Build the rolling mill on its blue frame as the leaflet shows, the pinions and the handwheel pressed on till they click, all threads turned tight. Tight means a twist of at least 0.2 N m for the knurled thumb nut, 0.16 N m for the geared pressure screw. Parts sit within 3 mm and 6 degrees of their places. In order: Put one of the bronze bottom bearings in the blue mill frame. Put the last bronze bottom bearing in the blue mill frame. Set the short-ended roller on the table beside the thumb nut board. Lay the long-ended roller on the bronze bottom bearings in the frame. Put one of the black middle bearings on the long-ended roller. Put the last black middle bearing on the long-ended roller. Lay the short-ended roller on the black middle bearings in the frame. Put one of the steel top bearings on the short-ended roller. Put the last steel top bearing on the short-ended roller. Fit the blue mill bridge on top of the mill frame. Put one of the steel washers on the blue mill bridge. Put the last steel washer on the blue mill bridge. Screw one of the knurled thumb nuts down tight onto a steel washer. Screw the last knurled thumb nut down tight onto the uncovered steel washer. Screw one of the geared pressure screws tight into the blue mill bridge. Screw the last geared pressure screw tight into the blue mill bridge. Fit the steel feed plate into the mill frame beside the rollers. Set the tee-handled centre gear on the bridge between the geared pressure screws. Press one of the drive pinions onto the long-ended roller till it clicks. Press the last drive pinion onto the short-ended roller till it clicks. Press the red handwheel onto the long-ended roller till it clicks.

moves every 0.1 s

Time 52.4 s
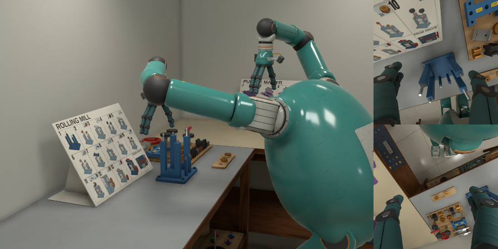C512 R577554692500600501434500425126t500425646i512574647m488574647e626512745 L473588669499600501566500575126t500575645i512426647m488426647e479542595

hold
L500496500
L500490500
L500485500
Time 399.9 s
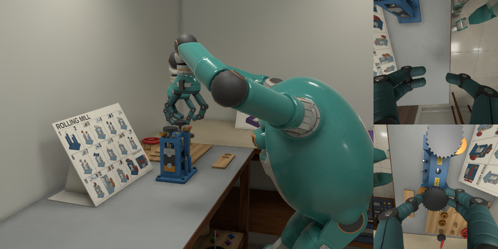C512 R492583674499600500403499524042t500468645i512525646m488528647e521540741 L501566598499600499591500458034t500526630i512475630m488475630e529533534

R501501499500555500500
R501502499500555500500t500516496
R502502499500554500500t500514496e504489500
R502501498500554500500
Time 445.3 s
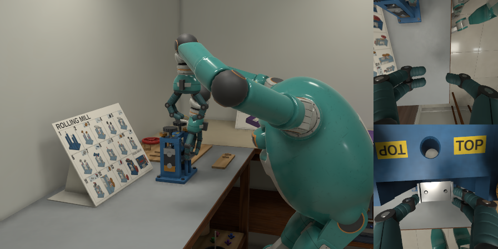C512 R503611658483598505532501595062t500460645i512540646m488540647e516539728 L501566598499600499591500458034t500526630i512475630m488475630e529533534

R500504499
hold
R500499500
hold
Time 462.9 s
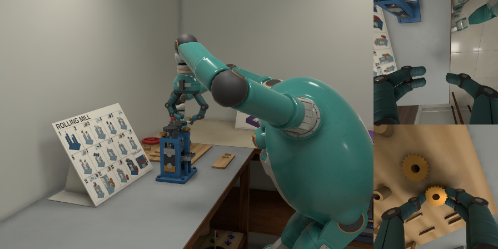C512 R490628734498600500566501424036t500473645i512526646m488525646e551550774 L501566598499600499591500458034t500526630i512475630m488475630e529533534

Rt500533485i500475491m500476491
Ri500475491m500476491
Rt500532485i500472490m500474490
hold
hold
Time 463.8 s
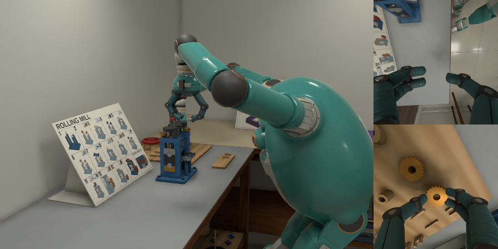C512 R490623733496599490551493414032t500476644i512525646m488524646e554548775 L501566598499600499591500458034t500526630i512475630m488475630e529533534

R504489494485523501500
R504493494486522500500
R505496492484523499500
R506497490482525498500
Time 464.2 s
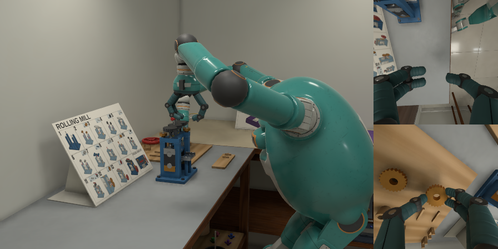C512 R492620729489594469519471406032t500476644i512525646m488524646e562547779 L501566598499600499591500458034t500526630i512475630m488475630e529533533

R506498488481525496500
R507498486480525494500
R508498485479524492500
R508498485479523491500
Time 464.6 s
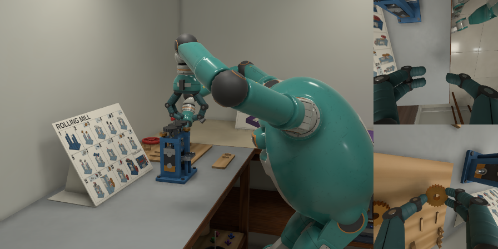C512 R495619722482583447480444419032t500476644i512525646m488524646e570547781 L501566598499600499591500458034t500526630i512475630m488475630e529533533

R507499485479522490500
R508499485478521489500
R508498485478520488500
R507498486478519486500
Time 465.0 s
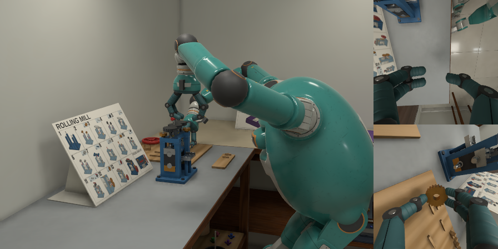C512 R499618716476566429448429452032t500476644i512525646m488524646e574547782 L501566598499600499591500458034t500526630i512475630m488475630e529533533

R506499486477517485500
R505500487476515484500
R504500488476514483500
R503500488475513482500e493508500
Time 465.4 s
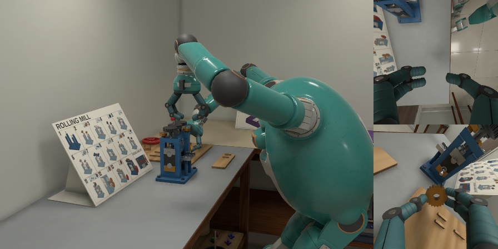C512 R500618710472548417426434487032t500476644i512525646m488524646e574550783 L501566598499600499591500458034t500526630i512475630m488475630e529533533

R502501485474512481500
R501501481473510479500
R500503480473508479500
R498504480474506480500
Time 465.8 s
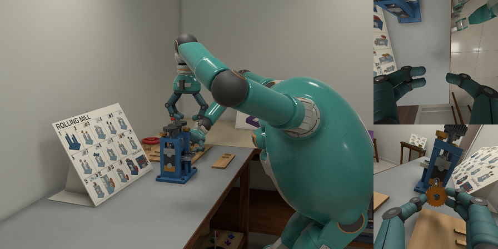C512 R501619701469518407409467524032t500476644i512525646m488524646e568557782 L501566598499600499591500458034t500526630i512475630m488475630e529533534

R497504482476504481500
R497504484479502482500
R497504488485501487500
R497503492491500493500
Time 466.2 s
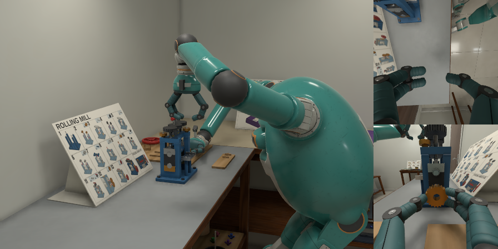C512 R500621695469500405405497531032t500476644i512525646m488524646e562567780 L501566598499600499591500458034t500526630i512475630m488475630e529533534

R498501496496500497500
R500500498
hold
hold
hold
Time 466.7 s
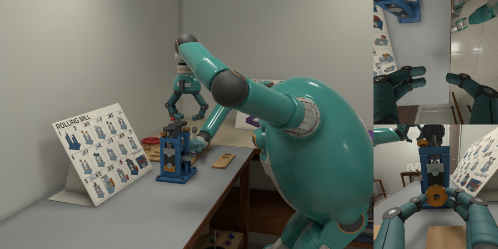C512 R500621694469498405405499531032t500476644i512525646m488524646e561569780 L501566598499600499591500458034t500526630i512475630m488475630e529533534

R500500498
R500500495
R499500494500501500500
R499501495
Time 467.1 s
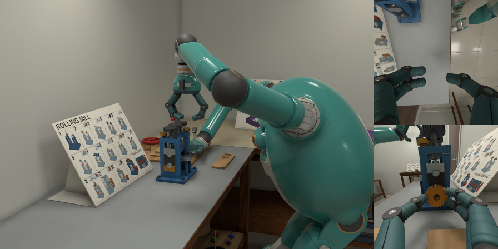C512 R499621692468498405405499532032t500476644i512525646m488524646e560569780 L501566598499600499591500458034t500526630i512475630m488475630e529533534

R499501495
R498500495
R498499495
R498499495
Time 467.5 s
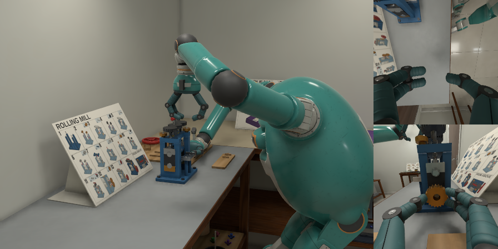C512 R499621690468498405405499532032t500476644i512525646m488524646e559570779 L501566598499600499591500458034t500526630i512475630m488475630e529533534

R499500495
R499500495
R498500495
R498499494
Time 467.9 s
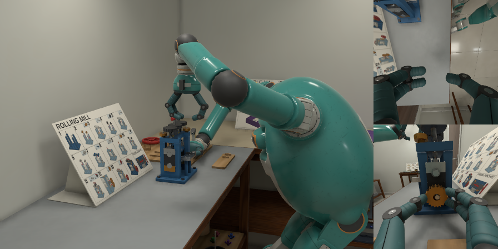C512 R498621688468498405405499532032t500476644i512525646m488524646e558571779 L501566598499600499591500458034t500526630i512475630m488475630e529533534

R498499494
R498499495
R498499495
R499500494
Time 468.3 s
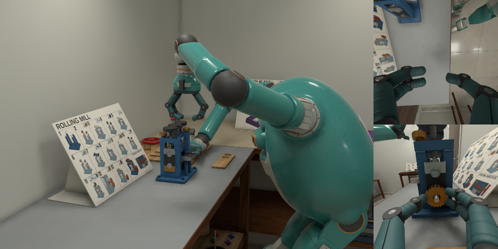C512 R497621686468498405405499532032t500476644i512525646m488524646e557572778 L501566598499600499591500458034t500526630i512475630m488475630e529533534

R499500494
R499500495
R498499495
R498499495
